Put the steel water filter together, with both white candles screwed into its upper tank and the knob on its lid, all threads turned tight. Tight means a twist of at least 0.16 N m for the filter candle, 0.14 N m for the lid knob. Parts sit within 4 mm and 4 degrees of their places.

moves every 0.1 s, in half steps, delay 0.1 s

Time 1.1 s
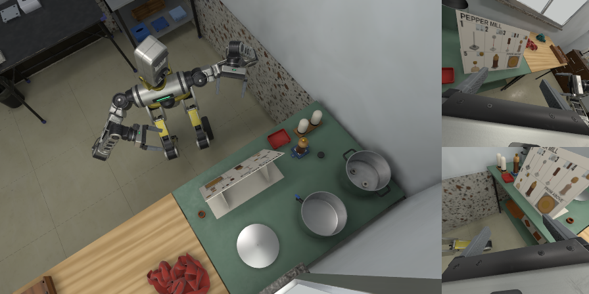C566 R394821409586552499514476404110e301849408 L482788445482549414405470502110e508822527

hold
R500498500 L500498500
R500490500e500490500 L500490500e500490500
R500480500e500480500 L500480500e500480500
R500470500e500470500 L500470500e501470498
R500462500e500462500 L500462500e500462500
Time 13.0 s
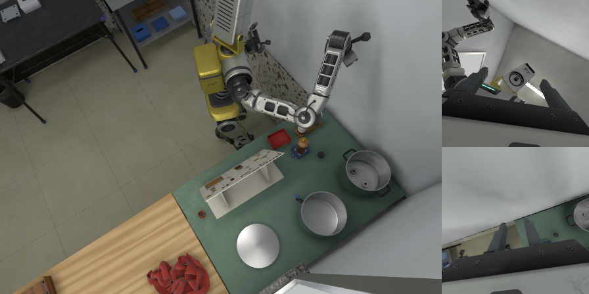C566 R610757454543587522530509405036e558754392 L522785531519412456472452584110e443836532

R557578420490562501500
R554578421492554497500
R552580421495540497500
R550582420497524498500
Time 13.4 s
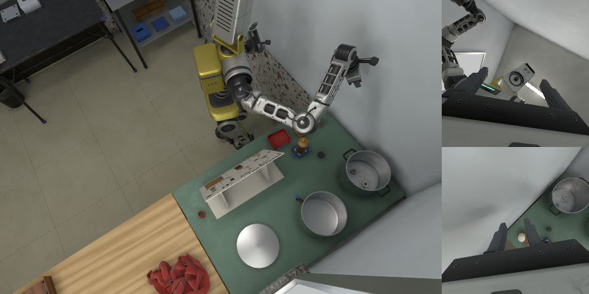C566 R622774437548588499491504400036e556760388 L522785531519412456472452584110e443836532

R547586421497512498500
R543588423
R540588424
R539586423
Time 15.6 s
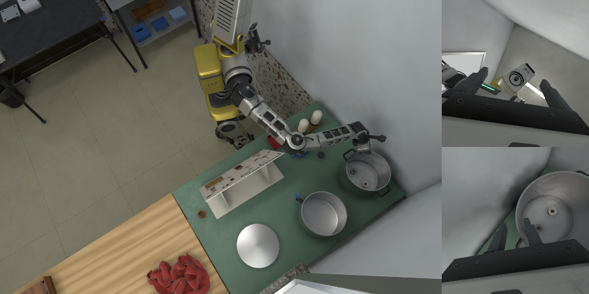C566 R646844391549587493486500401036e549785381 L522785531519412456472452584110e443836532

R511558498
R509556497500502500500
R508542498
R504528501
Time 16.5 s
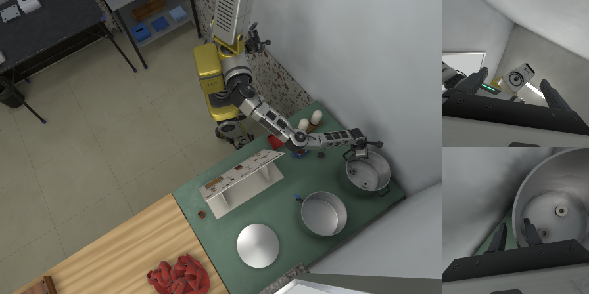C566 R648857391549587493486500401036e552791386 L522785531519412456472452584110e443836532

R500500500
hold
hold
R500498500494494501500
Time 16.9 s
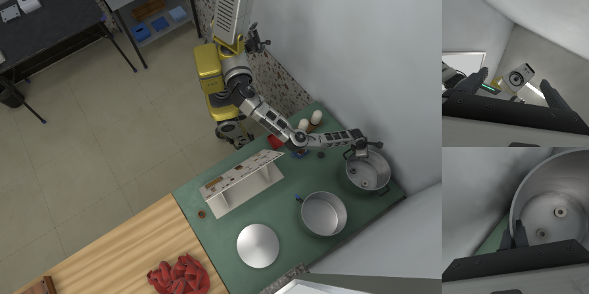C566 R648857391549587493486500401006e552791386 L522785531519412456472452584110e443836532

R498496499487490501500
R499490497482488502500
R500482493482488502500
R499472494487496501500
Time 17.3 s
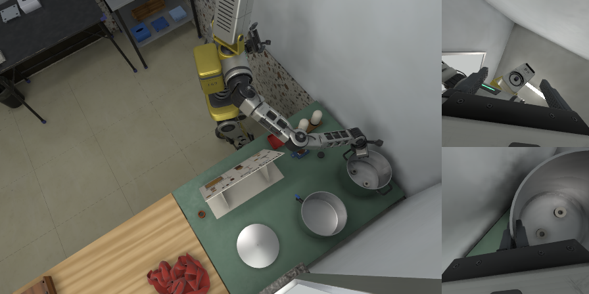C566 R648856391549587490494492400006e552790386 L522785531519412456472452584110e443836532

R497468493493506500500
R491470492493518500500
R488478492496528499500
R487486491496532499500
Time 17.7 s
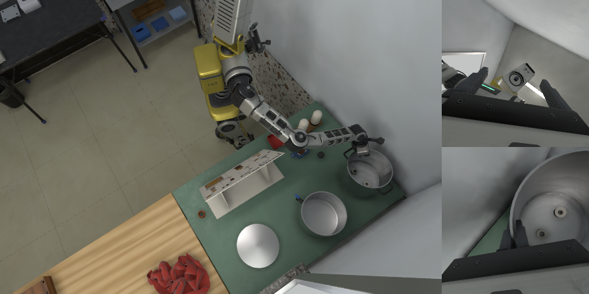C566 R647851389547587482482490402006e552788385 L522785531519412456472452584110e443836532

R488490490496532499500
R488492490496532499500
R487490491497532501500
R486490493496532502500
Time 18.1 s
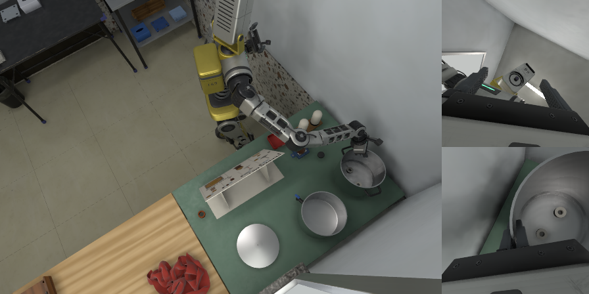C566 R644850387542586472458491410006e552788385 L522785531519412456472452584110e443836532

R486490493496534502500
R487492491496532502500
R485492490496530502500
R486490493496526502500
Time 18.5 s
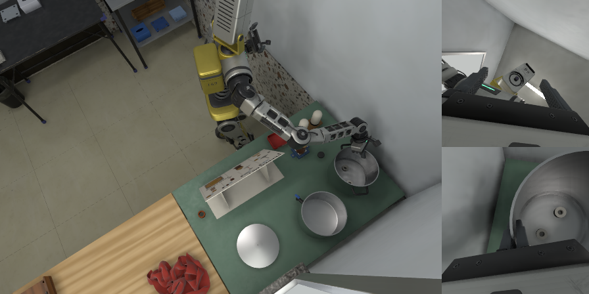C566 R641849385533587463437491423006e554788388 L522785531519412456472452584110e443836532

R487490494496518502500
R492492497496510502500
R495496497495502504500
hold
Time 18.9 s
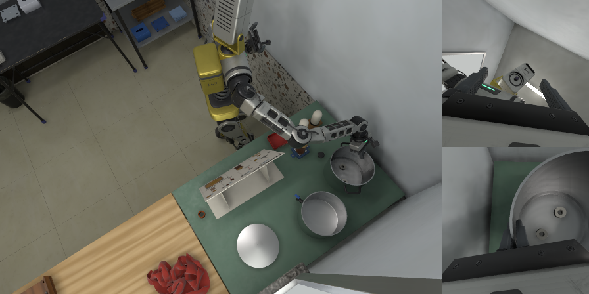C566 R640848384530586459430491429006e555788388 L522785531519412456472452584110e443836532

R497496501494500506500
hold
hold
hold
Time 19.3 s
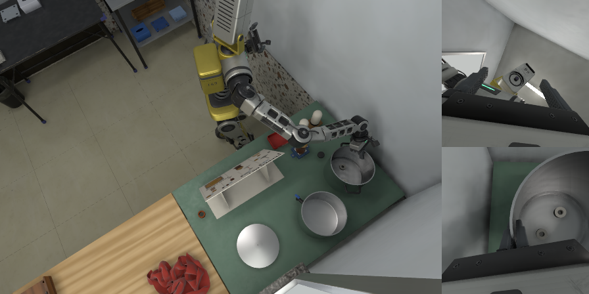C566 R640849384529586459430489429006e555788389 L522785531519412456472452584110e443836532

hold
R496494499
hold
hold
R497496501
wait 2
R496502499500504500500
R496512499504508498500
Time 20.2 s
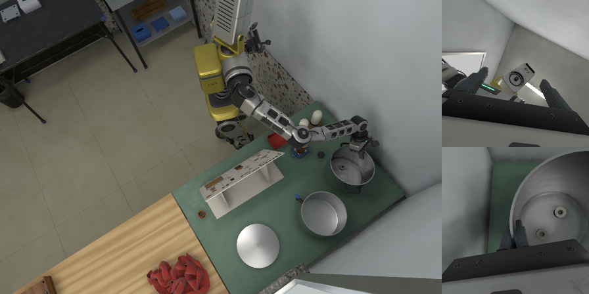C566 R640849384529586459430490429006e555788388 L522785531519412456472452584110e443836532

R496524499506510494500
R498528499504508493500
R497524501502506497500
R497516501
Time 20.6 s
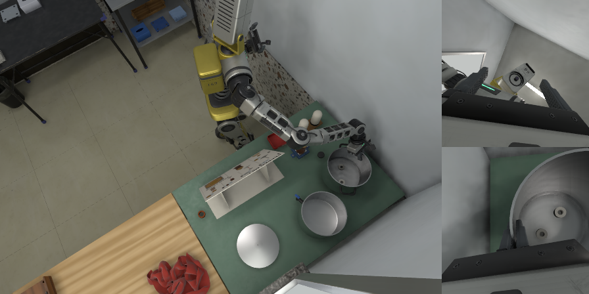C566 R639855384532587462425499433006e553790388 L522785531519412456472452584110e443836532

R497512501
R498510499
R497506501
hold
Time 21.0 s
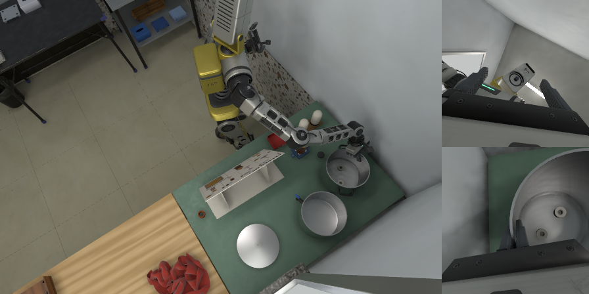C566 R639857384532587462425499434006e554791388 L521785531519412456472452584110e443836532

hold
R497492501
R497476501e498484492
R500460500e498478492
R497458501e497480493
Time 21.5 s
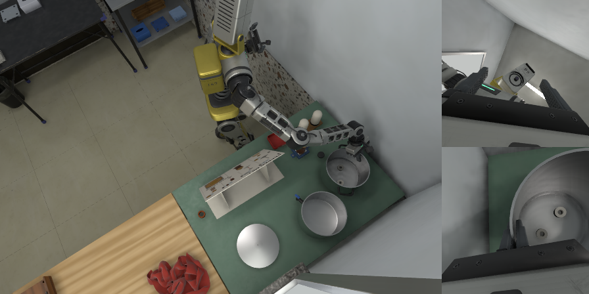C566 R639855384532587462425499434006e553789387 L522785531519412456472452584110e443837532

R499472502
hold
hold
R497496501496500502500
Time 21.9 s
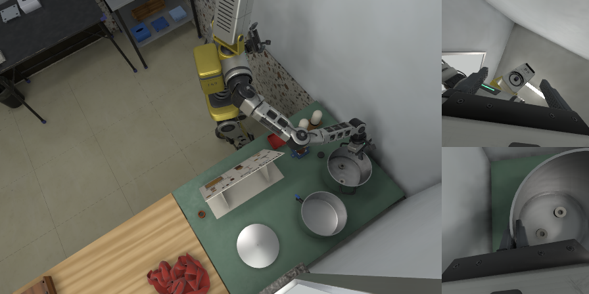C566 R639850384532587462425499434006e553788386 L522785531519412456472452584110e443836532

hold
hold
R497508501
R497522501
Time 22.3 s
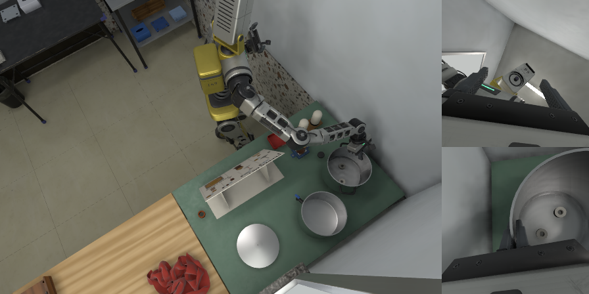C566 R639851384532587462425499434006e553788387 L522785531519412456472452584110e443836532

R499526502
R497520501
R498514503
R497512501
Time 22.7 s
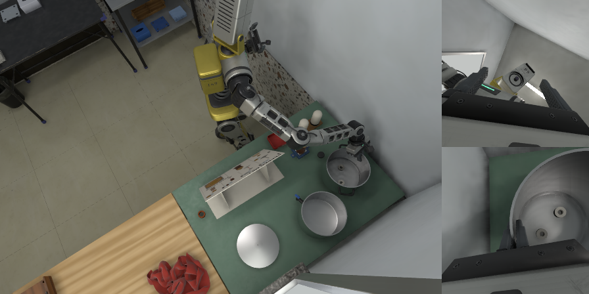C566 R639857384533587462425499434006e554790388 L522785531519412456472452584110e443836532

hold
hold
hold
R497490501
R497476501
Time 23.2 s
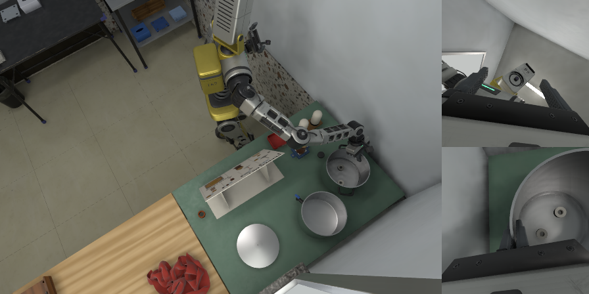C566 R639857384532587462425499434006e554790388 L521785531519412456472452584110e443836532

R498460499
R498458499
R497472501
hold
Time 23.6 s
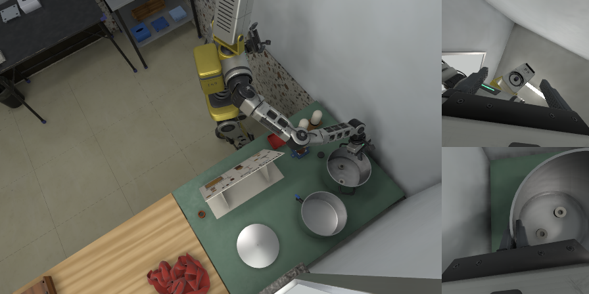C566 R639851384532587462425499434006e553788386 L522785531519412456472452584110e443836532

hold
hold
R500508500
R500522500
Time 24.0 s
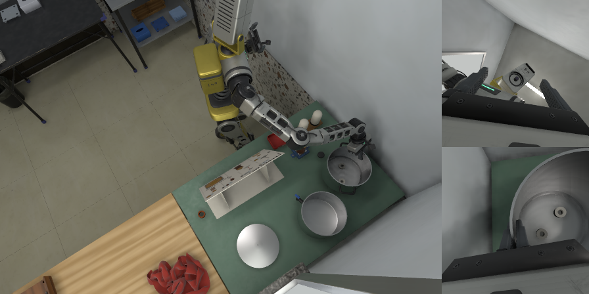C566 R639851384532587462425499434006e553788387 L522785531519412456472452584110e443836532

R499528502498500503500
R497520501
R497514501
R497510501
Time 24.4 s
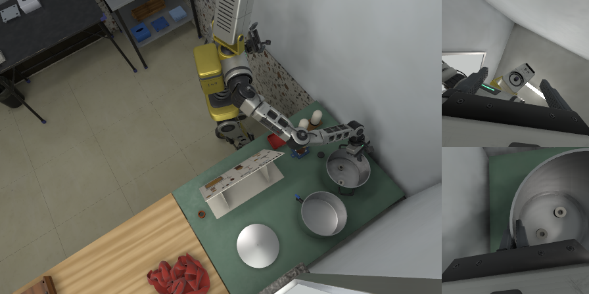C566 R640857384532587462425499434006e554791388 L522785531519412456472452584110e443836532

R497506501
hold
hold
R497490501
R497474501
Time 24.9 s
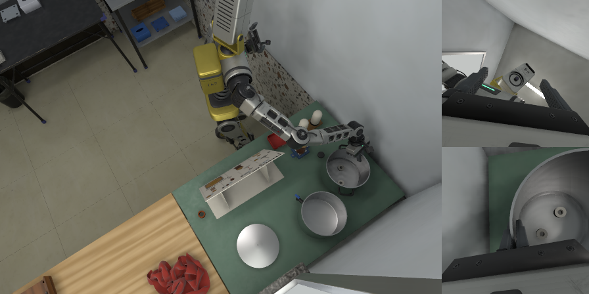C566 R639857384532587462425499434006e554791388 L522785531519412456472452584110e443836532

R498460499
R498458499
R499472502
hold
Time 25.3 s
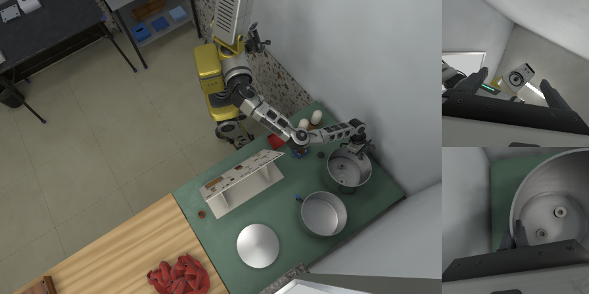C566 R640850384532587463425499434006e553788386 L522785531519412456472452584110e443836532

hold
hold
R497508501
R497520501
R497522501
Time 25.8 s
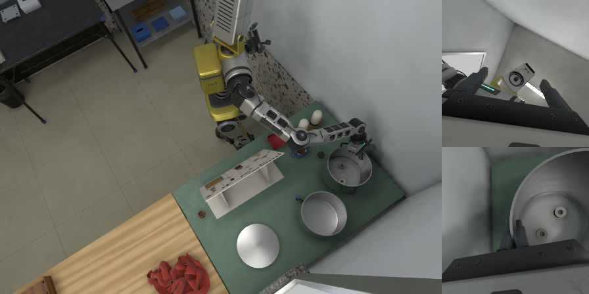C566 R640852384532587463425500434006e553789387 L522785531519412456472452584110e443836532

R497516501
R497512501
R497510501
R497504501
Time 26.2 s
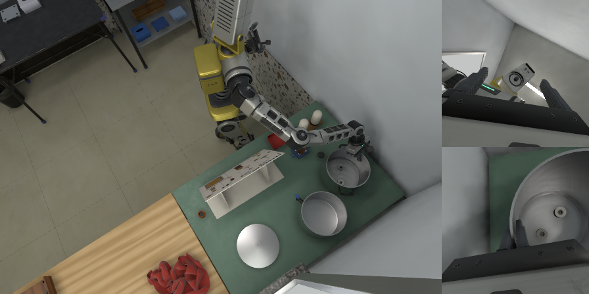C566 R640856384533587463425500434006e554791388 L522785531519412456472452584110e443836532

hold
hold
R498502499500500500524
hold
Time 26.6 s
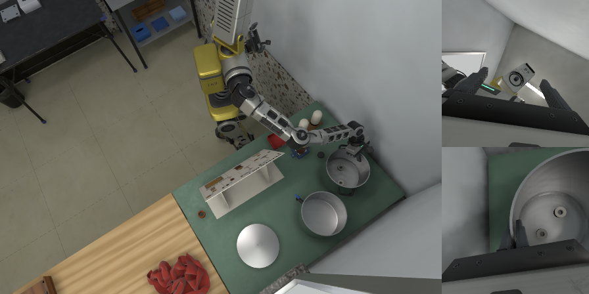C566 R639857384533587463425500434024e553791388 L522785531519412456472452584110e443836532

hold
hold
R498484503
R496456507
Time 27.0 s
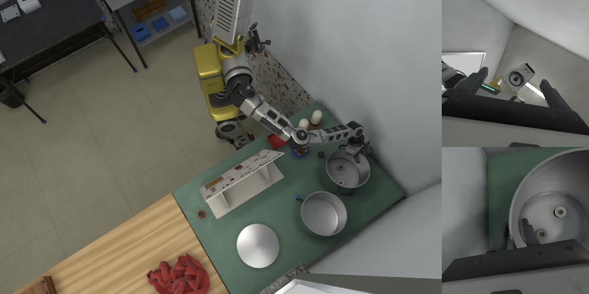C566 R639856384532587462425499434030e553790388 L522785531519412456472452584110e443836532

R482430512501496503500
R465416520499486509500
R444428530495468518540
R424456543491448528540
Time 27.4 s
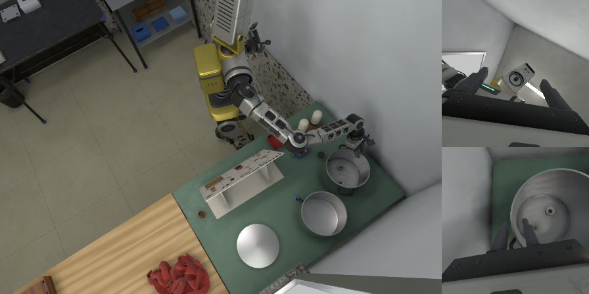C566 R632840388531588465433494426036e549784380 L522785531519412456472452584110e443836532

R416480552490432537539
R419490557491424539500
R427494560491418539500e484482485
R434498564493416536500e491486492
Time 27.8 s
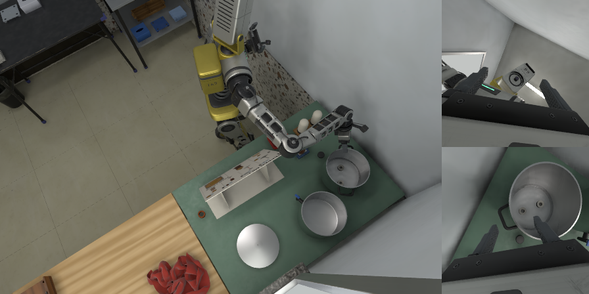C566 R615837400524593473485476404075e543780374 L522785531519412456472452584110e443836532

R441498569496414536500e496488495
R444502571499414535500
R452500574499412531500
R458502578501412527500
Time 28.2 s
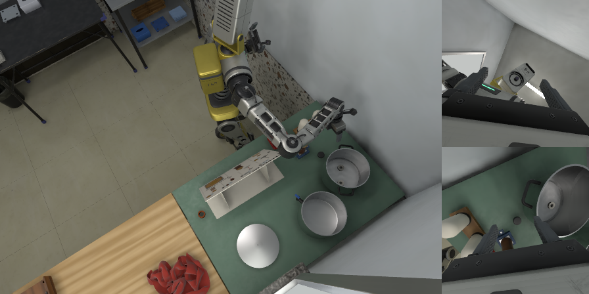C566 R604836415515597483550478416075e543778374 L522785531519412456472452584110e443836532

R463502581504412527500
R467504586506414523500
R475506593507416519500
R481510598508420517500
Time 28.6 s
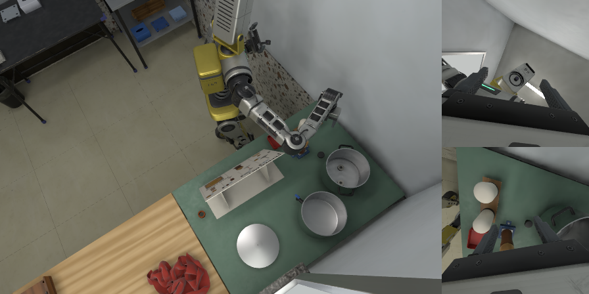C566 R596837433506600493593492464075e549780380 L522785531519412456472452584110e443836532

R490514592508432513500
R497520574509450508500
R500518548507470504500
R501510520503486502500
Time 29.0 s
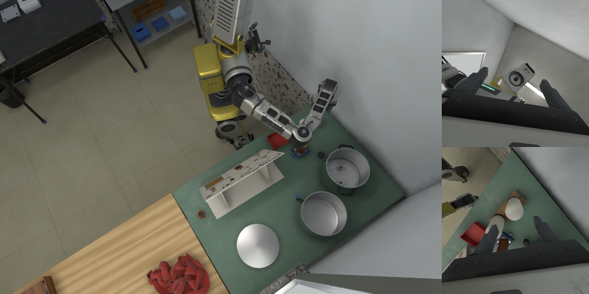C566 R595841449500600500600500502075e556783388 L522785531519412456472452584110e443836532

hold
hold
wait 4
R502500501
hold
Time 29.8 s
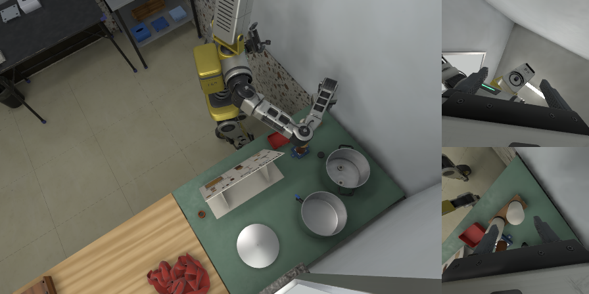C566 R595841449500600500600500503075e556783389 L522785531519412456472452584110e443836532

hold
hold
R500516500
R500532500
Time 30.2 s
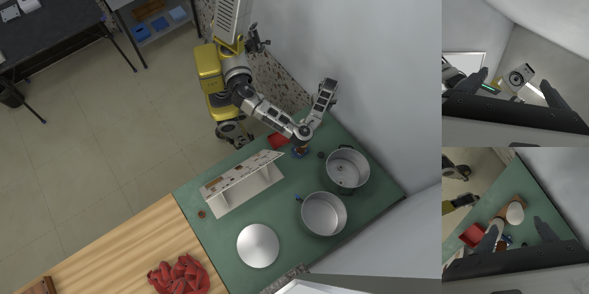C566 R596842450500600500600500503075e556784389 L521785531519412456472452584110e443836532

R498550499
R500558500
R500564500e502516508
R500560500
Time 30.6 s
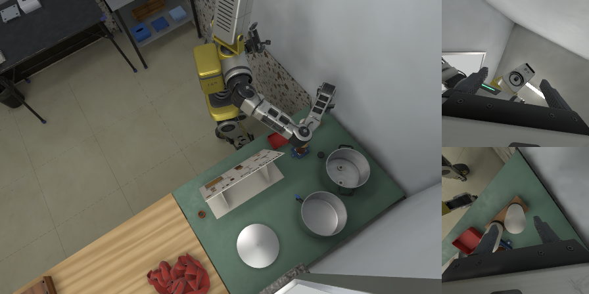C566 R595854450500600500600500503075e556788390 L522785531519412456472452584110e443836532

R501544498
R500528500
R500514500
hold
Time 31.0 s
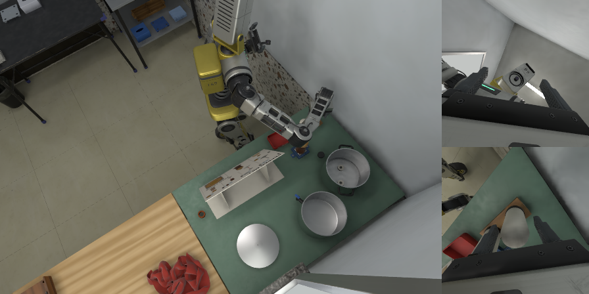C566 R595861449500600500600500503075e556790391 L522785531519412456472452584110e443836532

hold
hold
R500500500500500500462
hold
hold
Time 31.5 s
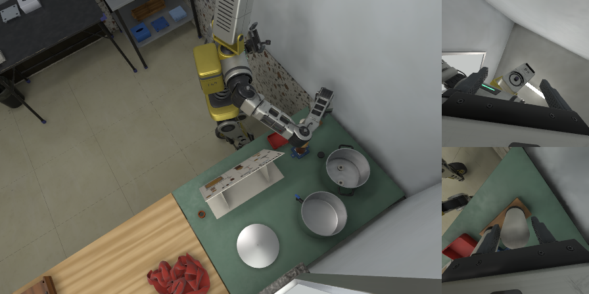C566 R595861449500600500600500503047e556790391 L522785531519412456472452584110e443836532

R500500500
R500490500
R500470500
R507446483500494500500
